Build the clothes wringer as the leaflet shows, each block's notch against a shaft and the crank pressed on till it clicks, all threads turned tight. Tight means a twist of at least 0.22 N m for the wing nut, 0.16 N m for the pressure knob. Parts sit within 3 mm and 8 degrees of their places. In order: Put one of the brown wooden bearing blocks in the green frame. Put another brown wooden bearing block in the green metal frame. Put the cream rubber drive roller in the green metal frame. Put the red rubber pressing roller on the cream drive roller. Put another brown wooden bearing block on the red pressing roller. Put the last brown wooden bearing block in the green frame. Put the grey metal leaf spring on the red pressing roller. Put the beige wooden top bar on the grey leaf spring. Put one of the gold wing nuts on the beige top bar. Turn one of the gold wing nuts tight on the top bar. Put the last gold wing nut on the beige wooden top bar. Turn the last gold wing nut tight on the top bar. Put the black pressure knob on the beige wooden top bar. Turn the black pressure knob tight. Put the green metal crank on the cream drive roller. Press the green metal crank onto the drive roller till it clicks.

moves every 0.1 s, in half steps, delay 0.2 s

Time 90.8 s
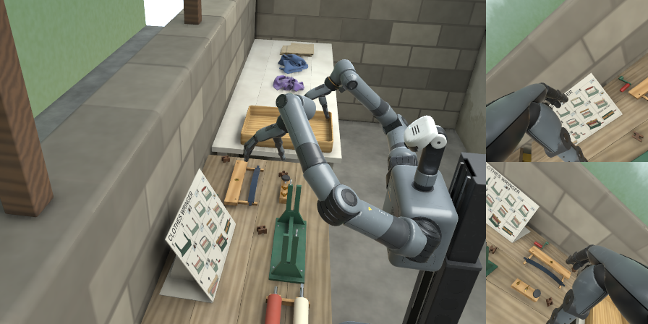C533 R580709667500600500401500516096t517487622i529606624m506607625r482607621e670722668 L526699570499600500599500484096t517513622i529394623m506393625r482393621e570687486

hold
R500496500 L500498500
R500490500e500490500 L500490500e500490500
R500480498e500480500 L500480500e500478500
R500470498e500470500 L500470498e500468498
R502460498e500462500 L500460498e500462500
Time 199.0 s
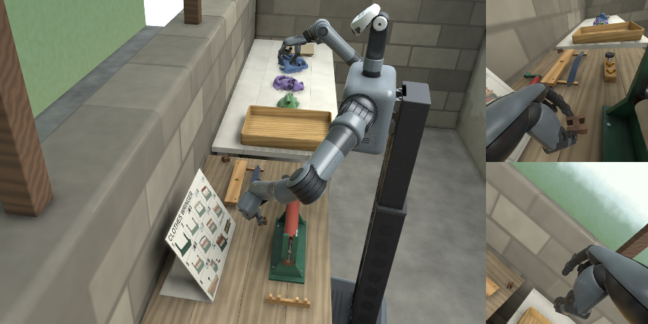C533 R557683760470595501405470504025t517518623i526575625m506544575r487540567e659696729 L523791598542589516545495411011t515473623i525437624m506456565r487459558e552690512

L510456469500504500500
L516434452500506500500
L521420443500508498500
L523414437500510498500
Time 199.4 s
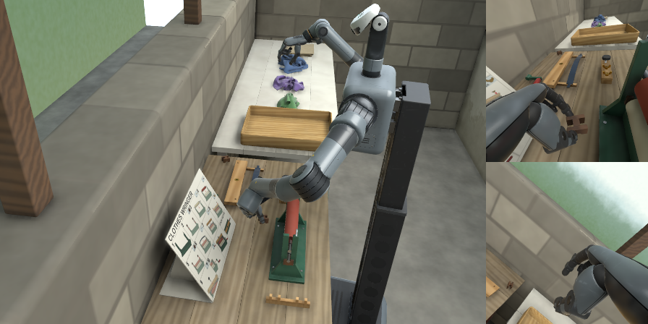C533 R557683760470595501405470504025t517518623i526575625m506544575r487540567e659696729 L525784594542589515544495410011t516474623i525437624m506455564r487458557e553685509

L523416437500510498500
L523418435500510498500
L523418433499510496500
L524422429499512496500
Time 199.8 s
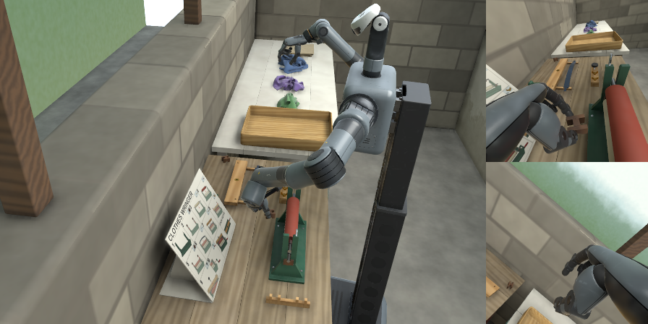C533 R557682760470595501405470504025t517518623i526575625m506544575r487540567e659696729 L530766580543590512538494408011t516474623i525437624m506455564r487458557e560668501

L525428425501514496500
L526440418501516496500
L528450410499520496500
L531464406499522496500
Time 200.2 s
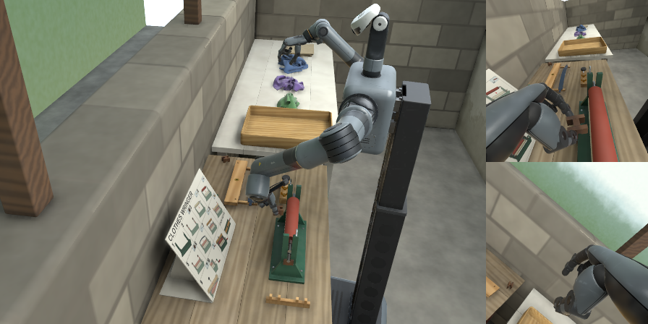C533 R557683760470595501405470504025t517518623i526575625m506544575r487540567e659696729 L535751564545589507529493405011t516474623i525437624m506455564r487458557e568647500

L531474406499524496500
L528484422499522496500
L522492441498516498500
L512498468
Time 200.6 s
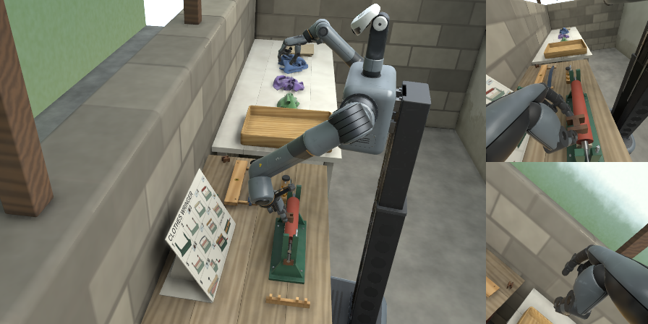C533 R557683760470595501405470504025t517518623i526575625m506544575r487540567e659696729 L542744544546589499514492401011t516474623i525437624m506455564r487458557e573634502

hold
hold
hold
L500506500498504500500
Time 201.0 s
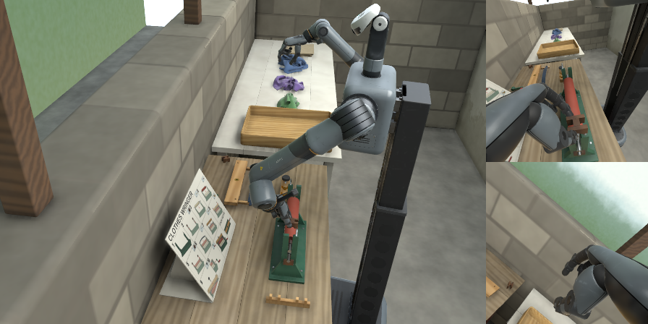C533 R557682760470595501405470504025t517518623i526575625m506544575r487540567e659696729 L544743538547588496509491401011t516474623i525437624m506455564r487458557e574632503

L500512500498506500500
L500520500
L500526500500502500500
L500528500500502500500
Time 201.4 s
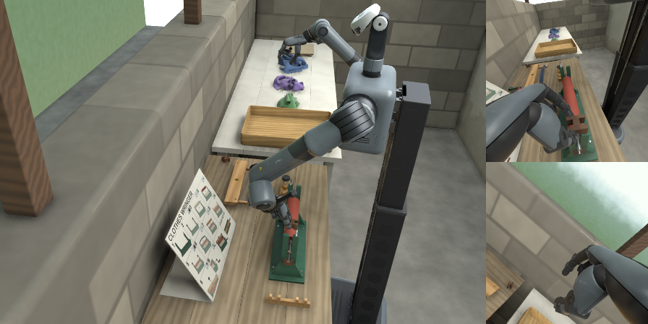C533 R557683760470595501405470504025t517518623i526575625m506544575r487540567e659696729 L544745538547588494506490401011t516474623i525437624m506455564r487458557e573633503

L500528500
L500522500
L502516500
hold
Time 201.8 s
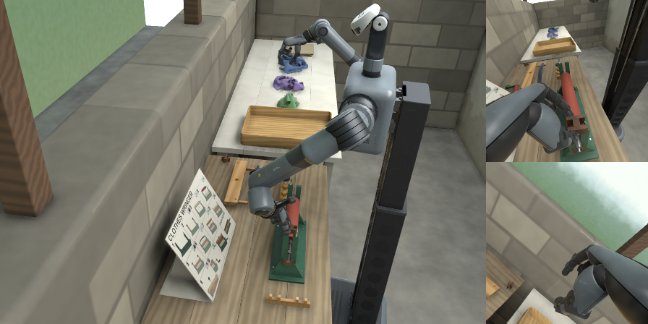C533 R557683760470595501405470504025t517518623i526575625m506544575r487540567e659696729 L544751538547588494505490401011t516474623i525437624m506455564r487458557e572638501

L500502500
hold
hold
L499502504489500502500
L500504508481500504500
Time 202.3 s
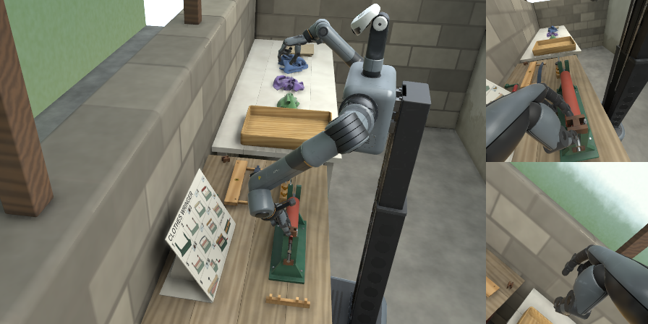C533 R557683760470595501405470504025t517518623i526575625m506544575r487540567e659696729 L544752538547588494505490401011t516474623i525437624m506455564r487458557e571640501

L501502506487500504500
L502502502
L500504500
hold
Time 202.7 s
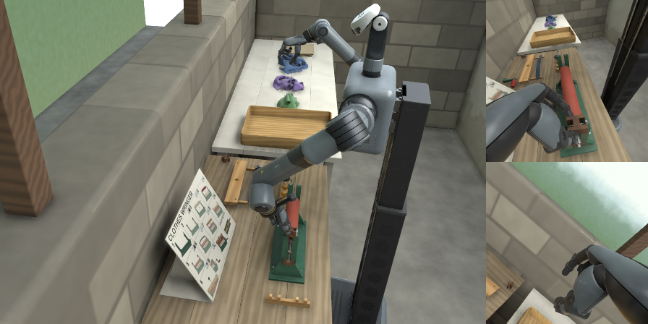C533 R557683760470595501405470504025t517518623i526575625m506544575r487540567e659696729 L544753539545588486505482402011t516474623i525437624m506455564r487458557e571639501

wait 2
L500500498
hold
L499502496502500500500
L499502496506500499500
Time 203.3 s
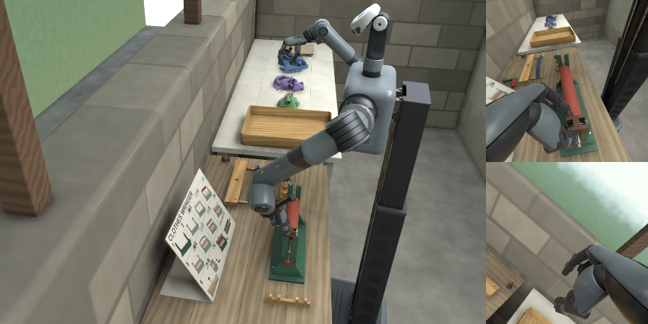C533 R557683760470595501405470504025t517518623i526575625m506544575r487540567e659696729 L544753539545588486505482402011t516474623i525437625m506455564r487458557e571639501

L499502496511500498500
L500502498511500498500
L500504498508500500500
L500506498
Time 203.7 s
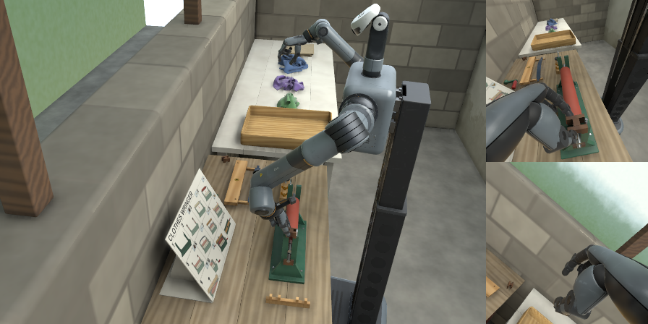C533 R557683760470595501405470504025t517518623i526575625m506544575r487540567e659696729 L544754539545589490505486401011t517473623i525437625m506455564r487458557e571640501

L500504500502500498500
hold
hold
hold
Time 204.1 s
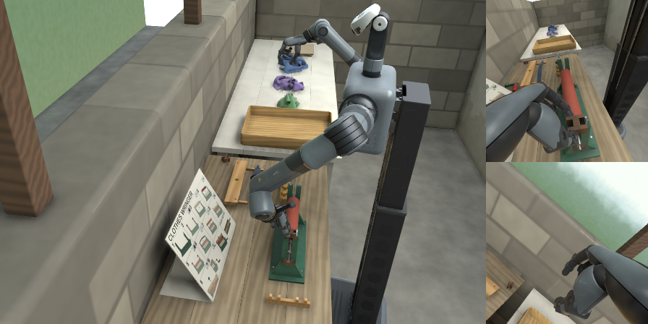C533 R557682760470595501405470504025t517518623i526575625m506544575r487540567e659696729 L544755538546589494505490401011t517473623i525437625m506455564r487458557e571642500

L500504500
L500510500502500500500
L502520500
L500528498
L500532498
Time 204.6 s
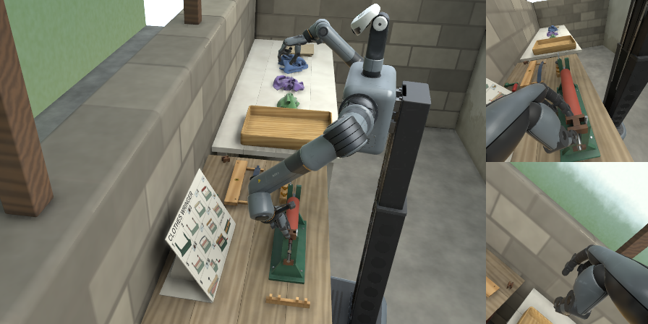C533 R557683760470595501405470504025t517518623i526575625m506544575r487540567e659696729 L544756538546588494505491401011t517473623i525437625m506455564r487458557e570643500

L500532498
L502530498500498502500
L500524498
L500516500
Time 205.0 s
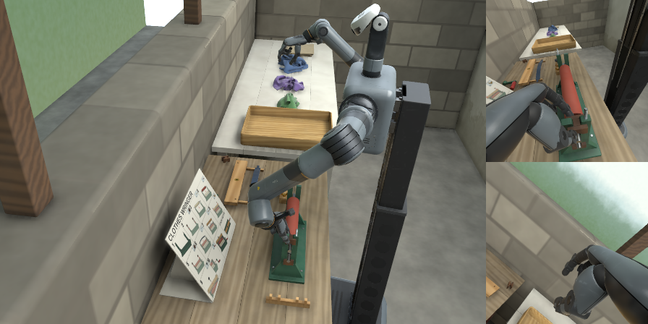C533 R557683760470595501405470504025t517518623i526575625m506544575r487540567e659696729 L544762538546588495505491401011t516473623i525437625m506455564r487458557e569648499

L500510500t505483495r500499500
L500506498
L500504498
hold
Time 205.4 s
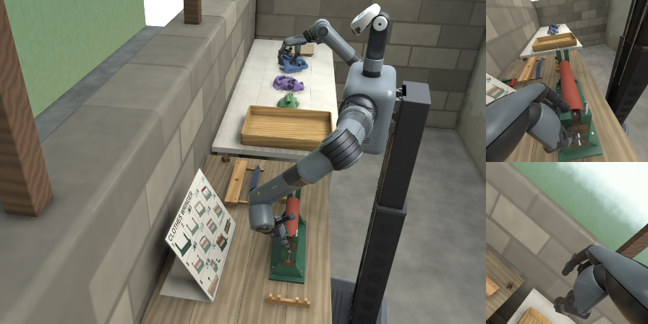C533 R557683760470595501405470504025t517518623i526575625m506544575r487540567e659696729 L544766538546589495506491401011t517473623i525437625m506455564r487458557e568651498

hold
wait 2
L500502500500502500500
L500504500
L500504500500502498500
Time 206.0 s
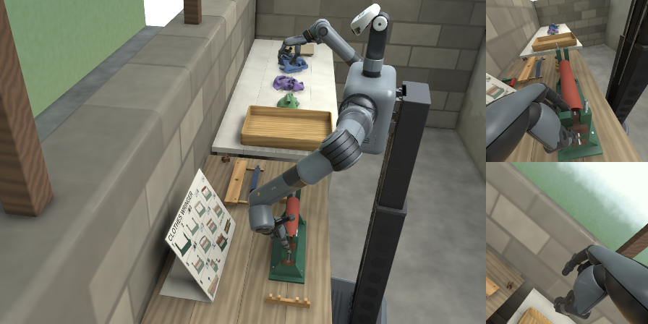C533 R557683760470595501405470504025t517518623i526575625m506544575r487540567e659696729 L544767538546589495506491401011t517473623i525437625m506455564r486457557e568652498

L500504500
L500506500500502498500
hold
L502502500
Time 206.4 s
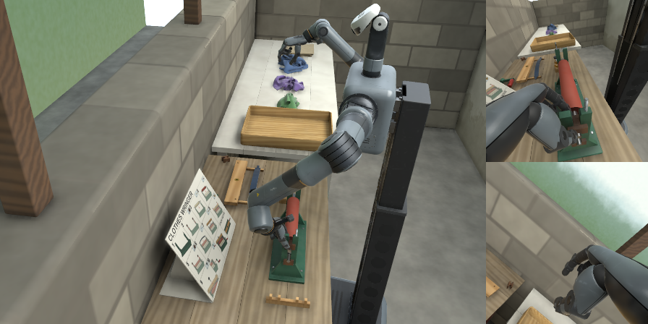C533 R557683760470595501405470504025t517518623i526575625m506544575r487540567e659696729 L544767538546588494504491400011t517473623i525437625m506455564r486457557e568653498

L502502500
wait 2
Lt503487497i499513496
Lt501496499i500505499
Lt500501500i500499500
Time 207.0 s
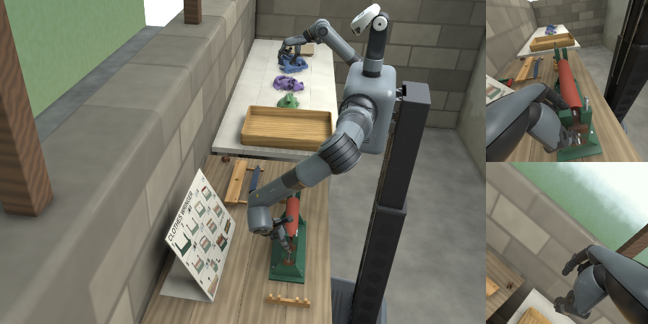C533 R557683760470595501405470504025t517518623i526575625m506544575r487540567e659696729 L544768538547588494504491400011t517474623i525437625m506455564r486457557e568654498

Lt500501500i500499500
Lt500501500i500498500
Lt500502500i500498500
Lt500503500i500497500
Li500496500
Lt500501500
Li500496500
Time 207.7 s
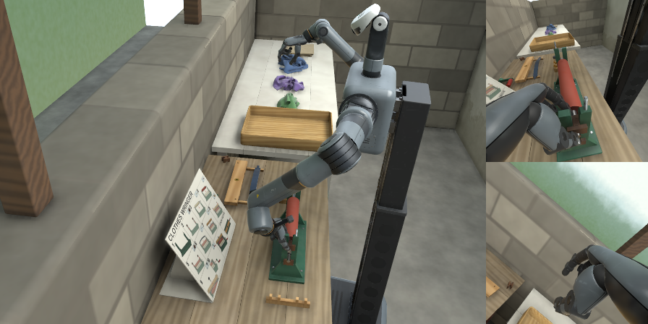C533 R557682760470595501405470504025t517518623i526575625m506544575r487540567e659696729 L544768538547588494504491400016t517477623i525434625m506455564r486457557e568654498

Li500496500
Li500495500
hold
hold
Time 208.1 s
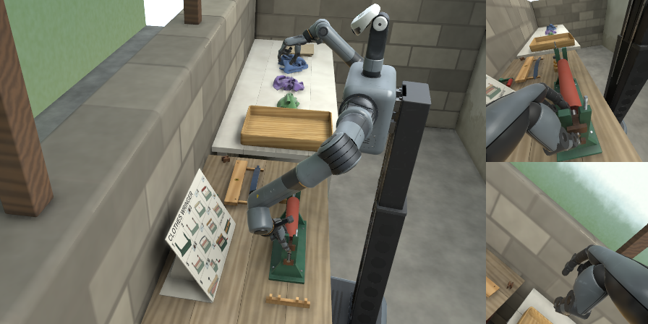C533 R557682760470595501405470504025t517518623i526575625m506544575r487540567e659696729 L544768538547588494504491400017t517478623i525433624m506455564r486457557e568654498

L498498502
L493490503i501495502
L485478503
L460468504
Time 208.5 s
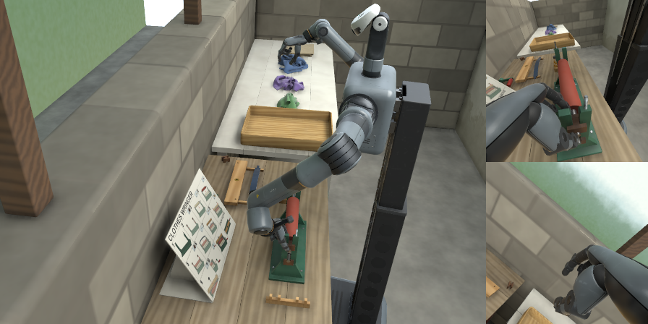C533 R557682760470595501405470504025t517518623i526575625m506544575r487540567e659696729 L544768538547588494504492400018t517478623i525432624m506455564r486457557e568654498

L435462508i500500499m500501503r500501503
L435468508i500502499m500501507r500501505
L450478504m500501507r500501505
L473488503m500500506r500501505
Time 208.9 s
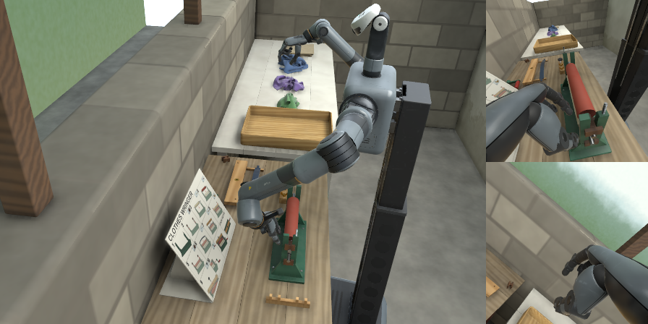C533 R557683760470595501405470504025t517518623i526575625m506544575r487540567e659696729 L534761539546588494504491400019t517478623i526428625m506456565r487458558e567654499

Lm500500504r500501505
Lm500500503r500501504
hold
Lm500500501
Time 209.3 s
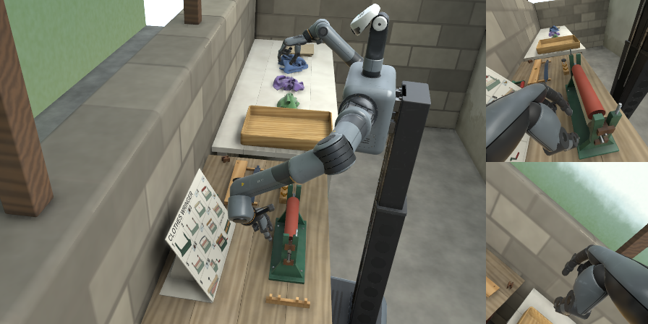C533 R557683760470595501405470504025t517518623i526575625m506544575r487540567e659696729 L529759540547588494503491400018t517478623i526430625m506457573r487459565e565655499

Lr500500501
hold
hold
Le509516496
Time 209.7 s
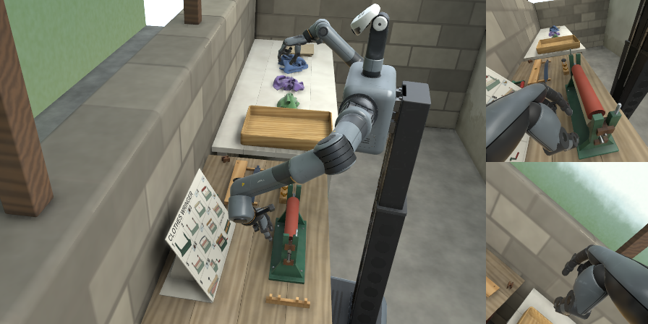C533 R557683760470595501405470504025t517518623i526575625m506544575r487540567e659696729 L529759540547588494504491400018t517478623i526430625m506457574r487460566e565655499

Le516522491
Le523534488
L502502498500500498500e520532490
Le522534490
Le527536489
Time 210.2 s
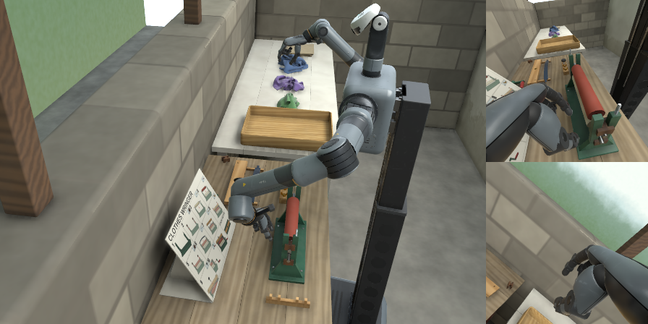C533 R557683760470595501405470504025t517518623i526575625m506544575r487540567e659696729 L529759540547588494504491400018t517478623i526430625m506457574r487460567e567658498

Le526536491
Le530544492
L502500500e532550494
Le537560497
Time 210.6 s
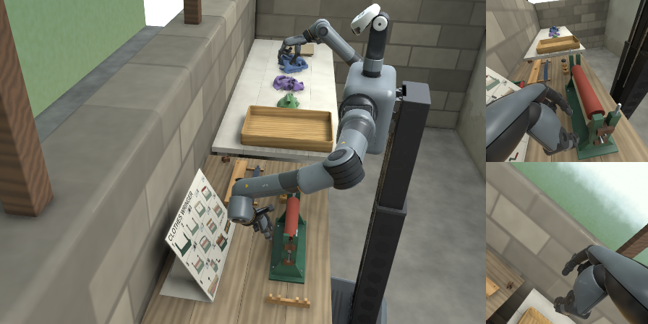C533 R557683760470595501405470504025t517518623i526575625m506544575r487540567e659696729 L529759540547588494503492400018t517478623i526430625m506457574r487460567e573666496

Le536564501
Le535570507
L500502500e534574513
L502502500e533574519
